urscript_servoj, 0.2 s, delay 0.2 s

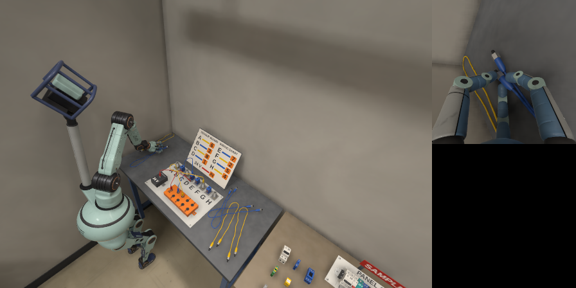R joints -34 32 122 -133 38 -22, 503 240 10, 76 3 -65, -65 -1 -76, 17, tips 0 -22 147, 13 4 146, -13 4 146. Torso joints 262. Base. Camera -207 -948 1191, 60 48 -64, 67 -74 7
servoj([-0.5929, 0.5559, 2.1318, -2.3175, 0.6612, -0.3816])
rq_move(225)
set_thumb([0.000, -0.022, 0.147])
set_index([0.013, 0.004, 0.146])
set_middle([-0.013, 0.004, 0.146])
set_torso([0.262])
set_base([0.000, 0.000, 0.0000])

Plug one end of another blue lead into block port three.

servoj([-0.5981, 0.4973, 2.1389, -2.2596, 0.6279, -0.4478])
rq_move(251)
set_thumb([0.000, -0.023, 0.147])
set_index([0.004, 0.006, 0.143])
set_middle([-0.003, 0.004, 0.143])
